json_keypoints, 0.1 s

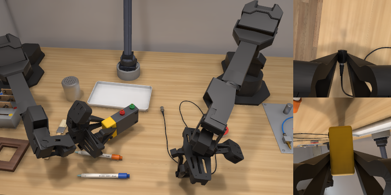R 379 -7 90, -69 64 -33, -70 -71 8, 32. L 503 207 56, 3 -24 -97, -100 -9 0, 15. Camera 870 134 662, -74 -5 -67, -7 100 1
{"right": {"points": [461.7, -83.9, 130.0, 396.8, 11.6, 88.4, 360.5, -25.5, 92.4]}, "left": {"points": [499.6, 236.0, 172.8, 485.4, 205.7, 56.3, 520.2, 208.9, 56.4]}}

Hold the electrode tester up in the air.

{"right": {"points": [436.1, -64.2, 140.8, 366.0, 27.6, 102.0, 336.4, -0.7, 111.5]}, "left": {"points": [471.1, 237.3, 195.9, 454.6, 215.4, 78.4, 479.4, 213.1, 78.0]}}
